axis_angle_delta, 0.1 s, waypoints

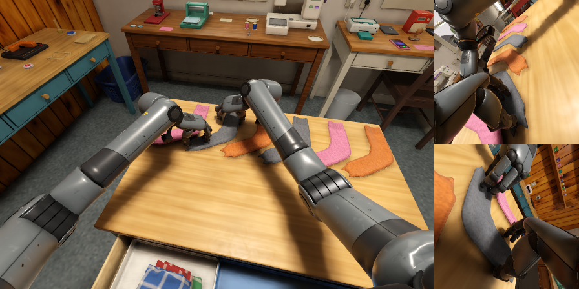R 744 -141 133, 41 -7 -91, 30 95 6, 67, tips 16 4 123, 27 88 125, 6 88 125, -13 40 66. L 629 2 134, 11 -1 -99, -26 96 -4, 42, tips 17 -18 124, 26 -76 125, 6 -76 125, -13 -40 67. Base. Head -7 49. Camera 124 -9 679, 66 -8 -75, -12 -99 0

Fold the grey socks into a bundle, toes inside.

right position: 0.1 -0.2 -0.4; rotation: 0.77 0.44 0.46 1.2; gripper: 5.0; thumb: 0.2 1.1 0.0; index: 0.0 -0.6 0.0; middle: 0.0 -0.6 -0.1; ring: 0.0 0.0 -0.3
left position: 0.2 0.0 -0.5; rotation: 0.22 0.98 -0.03 0.4; gripper: 4.1; thumb: 0.0 0.0 0.0; index: 0.0 0.0 0.0; middle: 0.0 0.0 0.0; ring: 0.0 0.0 0.0
base: 0.0 0.0 0.0
head: 0.2 0.4
